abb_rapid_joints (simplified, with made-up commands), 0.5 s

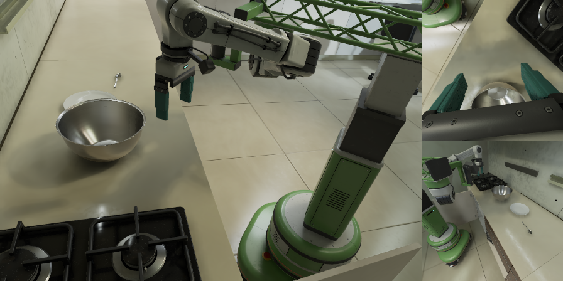R joints -124 114 81 68 -110 -106 51, 394 524 697, 0 0 -100, 0 100 0, 94. Torso joints 340. Camera 48 1075 1083, 32 -74 -60, -88 -46 10
MoveAbsJ [-123.8,114.0,81.2,68.4,-109.9,-106.1,50.8], v10, fine, tool0;
g_MoveTo 94.0;
Set_torso [340.3];

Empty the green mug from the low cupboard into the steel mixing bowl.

MoveAbsJ [-123.6,114.7,81.2,67.4,-110.4,-106.8,51.3], v80, fine, tool0;
Set_torso [300.6];
